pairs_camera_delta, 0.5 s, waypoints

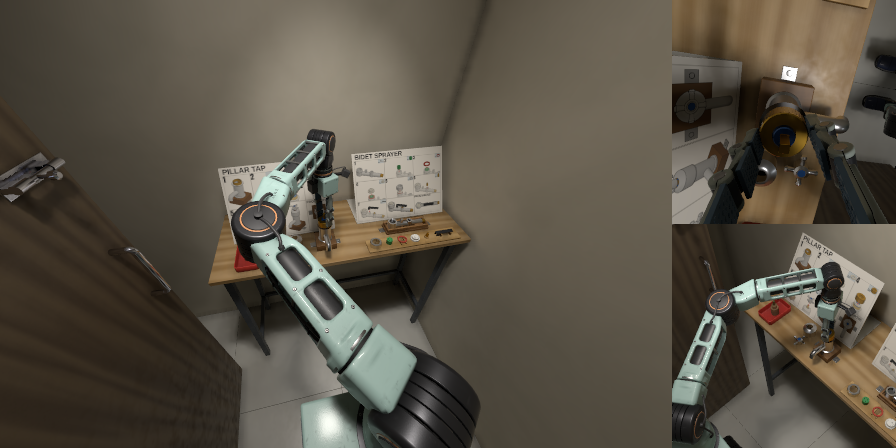R -43 -25 829, 0 75 66, 61 53 -60, 47. Base. Camera 672, 0 -75 -67

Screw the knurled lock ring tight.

position x=+0 y=-1 z=+1 rotation rx=+0.0 ry=+0.8 rz=+0.7 grip=+16 | base forward=+0 left=+0 turn_left=+0.0
